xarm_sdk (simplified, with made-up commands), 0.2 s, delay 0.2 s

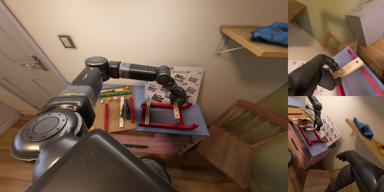R 472 -401 409, 0 0 -100, 57 82 0, 96, tips 15 -12 123, 21 106 124, 4 106 125, -13 107 122, -28 104 102. L 458 81 178, -1 0 -100, -51 86 0, 21, tips 15 -28 124, 24 -63 126, 6 -64 125, -11 -42 56, -22 -42 51. Base. Head 34 49. Camera 59 43 653, 54 37 -75, 57 -82 0
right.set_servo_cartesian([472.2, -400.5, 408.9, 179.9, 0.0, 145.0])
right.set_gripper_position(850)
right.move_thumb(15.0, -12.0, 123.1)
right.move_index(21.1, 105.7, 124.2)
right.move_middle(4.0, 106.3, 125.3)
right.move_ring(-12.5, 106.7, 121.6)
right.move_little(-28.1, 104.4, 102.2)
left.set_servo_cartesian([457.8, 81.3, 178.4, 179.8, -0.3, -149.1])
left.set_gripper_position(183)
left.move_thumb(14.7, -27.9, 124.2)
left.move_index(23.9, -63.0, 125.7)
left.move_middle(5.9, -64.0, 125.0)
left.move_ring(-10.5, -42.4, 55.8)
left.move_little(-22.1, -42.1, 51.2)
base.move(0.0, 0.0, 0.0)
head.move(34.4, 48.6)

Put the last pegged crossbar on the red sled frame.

right.set_servo_cartesian([471.5, -400.4, 409.3, 179.9, 0.0, 145.0])
left.set_servo_cartesian([470.4, 60.2, 153.5, 179.7, -0.2, -149.6])
left.set_gripper_position(50)
left.move_thumb(16.8, -43.5, 119.6)
left.move_index(22.6, -54.4, 123.8)
left.move_middle(6.1, -57.9, 122.8)
left.move_ring(-10.7, -42.6, 55.5)
left.move_little(-21.4, -41.3, 51.9)
base.move(0.1, 0.0, 0.0)
head.move(34.3, 48.6)
